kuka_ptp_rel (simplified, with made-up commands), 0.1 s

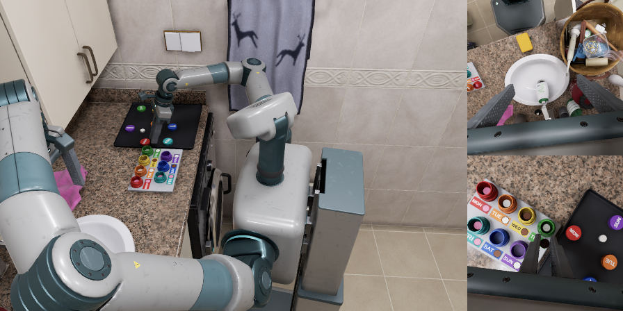R joints 88 75 -79 116 -91 78 9, 565 -406 964, 29 17 -94, 54 -84 1, 19. L joints 153 35 -118 96 -41 99 -128, 476 216 1300, 0 0 -100, 0 100 0, 128. Torso joints 647. Base. Camera -9 654 1918, 17 -72 -67, -98 -22 -1

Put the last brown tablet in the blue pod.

R: PTP_REL {A1 0.23, A2 -0.50, A3 -0.41, A4 3.43, A5 -0.96, A6 0.01, A7 4.02}
R: GRIP(12.8)
